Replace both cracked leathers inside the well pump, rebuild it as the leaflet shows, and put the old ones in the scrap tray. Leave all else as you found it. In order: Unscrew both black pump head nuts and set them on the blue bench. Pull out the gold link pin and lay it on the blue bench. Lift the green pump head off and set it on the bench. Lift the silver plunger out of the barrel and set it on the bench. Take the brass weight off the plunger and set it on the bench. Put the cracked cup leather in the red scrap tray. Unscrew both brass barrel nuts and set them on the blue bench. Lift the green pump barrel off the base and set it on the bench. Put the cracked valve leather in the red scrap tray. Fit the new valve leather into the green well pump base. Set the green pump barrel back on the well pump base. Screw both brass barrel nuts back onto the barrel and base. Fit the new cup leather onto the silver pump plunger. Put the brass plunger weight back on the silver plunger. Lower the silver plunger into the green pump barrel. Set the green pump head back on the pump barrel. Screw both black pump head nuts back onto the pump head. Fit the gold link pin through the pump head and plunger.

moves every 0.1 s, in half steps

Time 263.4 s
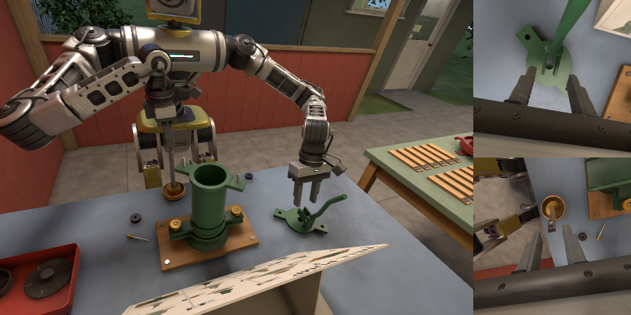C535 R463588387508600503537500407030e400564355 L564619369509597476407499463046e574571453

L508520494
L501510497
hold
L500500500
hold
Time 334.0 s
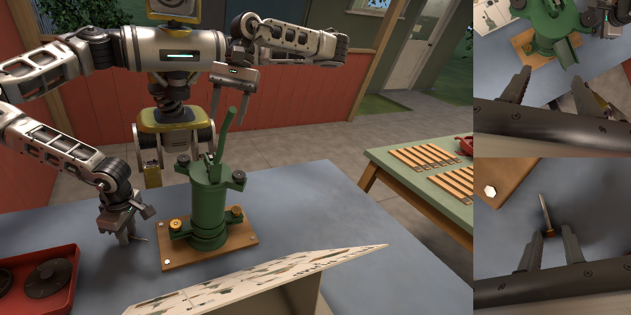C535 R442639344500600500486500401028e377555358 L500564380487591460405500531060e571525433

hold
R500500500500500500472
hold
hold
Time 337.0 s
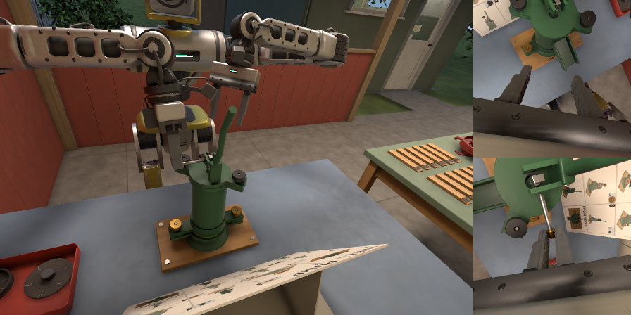C535 R478574344519594471534466412011e396527353 L500564381487591460405500531060e571525433

R512500505
R512500505
R511500503
R511500503502500499500
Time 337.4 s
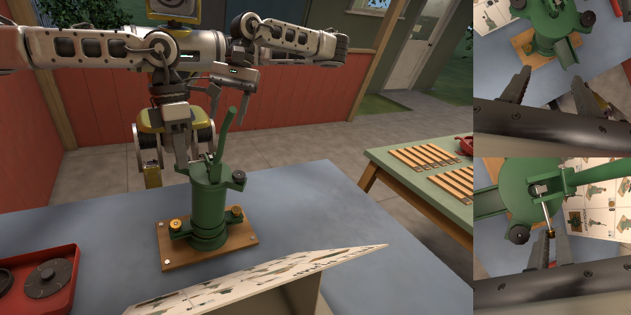C535 R480574345520594471534466413011e398527353 L500564381487591460405500531060e571525433

R511500503
R512500505
R512500505
R511500503
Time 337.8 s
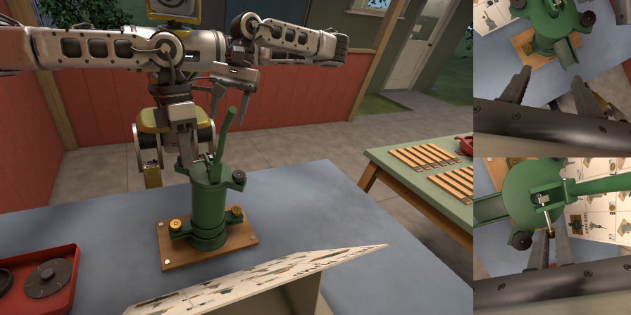C535 R483574346520594472534466412011e400527353 L500564381487591460405500531060e571525433

R509500504
R509500504
R512500505
R512500505
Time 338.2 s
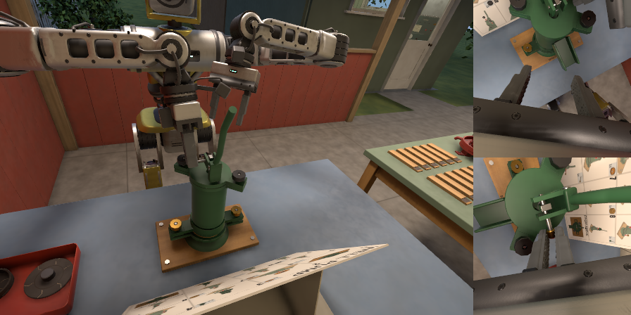C535 R485574347520594472534466412011e402527352 L500564380487591460405500531060e571525433

R511500503
R511500503
R512500505
R512500505
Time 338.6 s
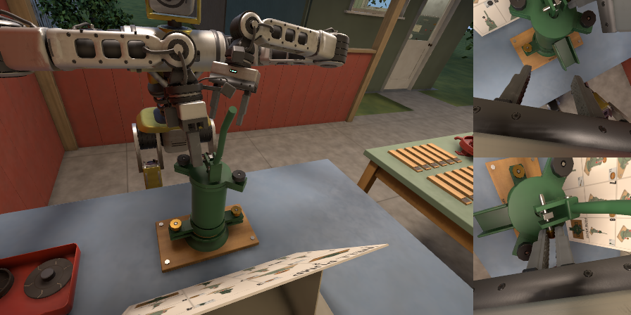C535 R488574348520594472534466412011e405527352 L500564381487591460405500531060e571525433

R511500503
R508500503
R505500502
hold
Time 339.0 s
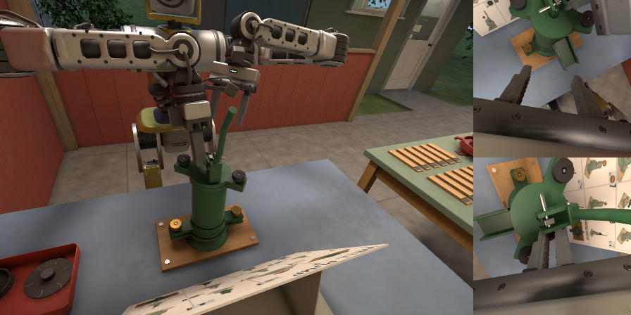C535 R489574349520594472534466412011e407527352 L500564381487591460405500531060e571525433

hold
R500500500500500500514
hold
hold
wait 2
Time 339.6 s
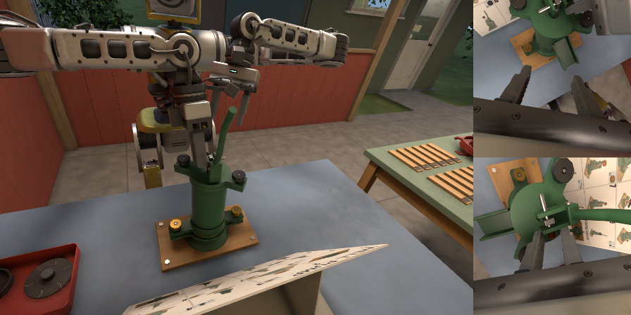C535 R489574349520594472534466412025e407527353 L500564380487591460405500531060e571525433

R493496499
R486490498
R469482496
R451474496
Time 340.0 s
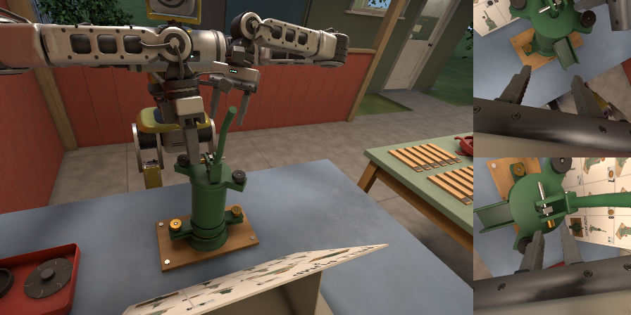C535 R484571348520594472534466412025e403526353 L500564380487591460405500531060e571525433

R436466501510510497500e435484509
R429464510523524493515
R420460514531532491500
R410458517535536489500
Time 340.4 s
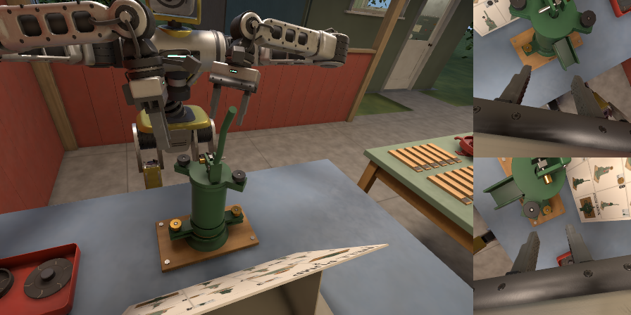C535 R468563350522596484516480403040e388524355 L500564380487590460405500531060e571525433

R412458518533534490500
R425464516528530493500
R448474513522522495500
R468482507514514497500
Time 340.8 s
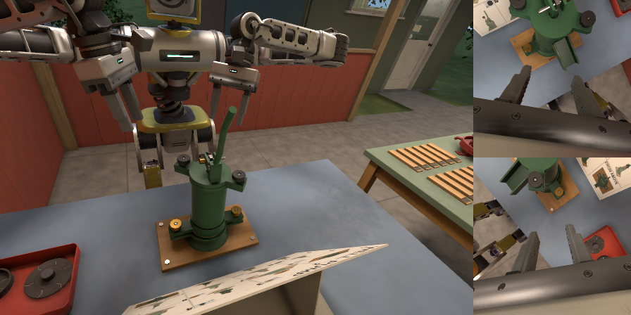C535 R454556353526597497497498400040e373526360 L500564381487590460405500531060e571525433

R483490502508506498500
hold
hold
R500502500
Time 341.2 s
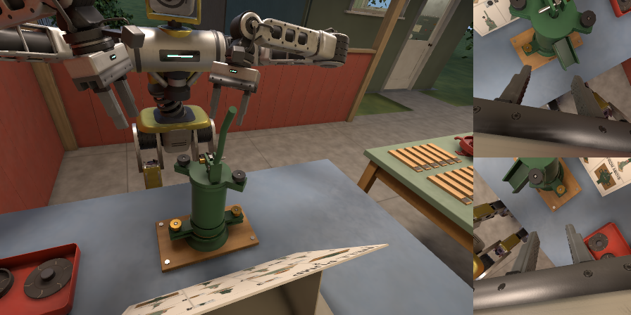C535 R453555353526597499495500400040e371526361 L500564380487591460405500531060e571525433

hold
hold
hold
hold
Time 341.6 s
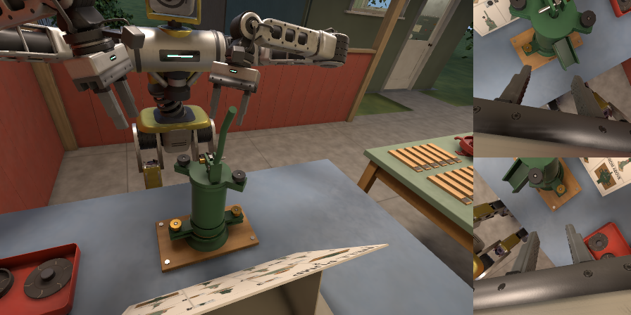C535 R453555353526597499495500400040e371526361 L500564380487591460405500531060e571525433

hold
hold
hold
hold
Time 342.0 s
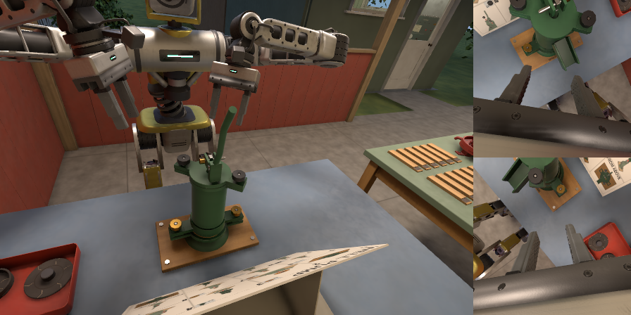C535 R453555353526597499495500400040e371526361 L500564380487591460405500531060e571525433

done
